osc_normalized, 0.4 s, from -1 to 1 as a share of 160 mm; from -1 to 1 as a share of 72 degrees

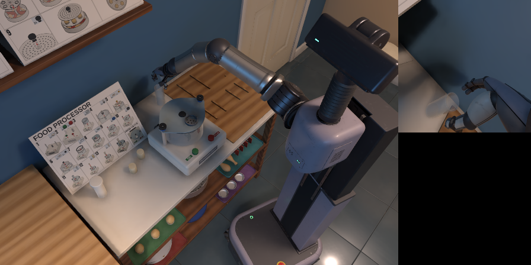R 332 -706 159, 2 -7 -100, 32 -94 8, 62, tips 12 2 104, 20 76 105, 5 76 105, -8 34 55. Base. Camera 663 388 1257, -27 -54 -80, -90 44 0

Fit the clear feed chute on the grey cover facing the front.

[0.017, -0.057, -0.075, -0.007, -0.002, 0.012, -0.54, 0.000, 0.000, 0.000, 0.000, 0.000, 0.000, 0.000, 0.000, 0.000, 0.000, 0.000, 0.000, 0.000, 0.000, 0.000]
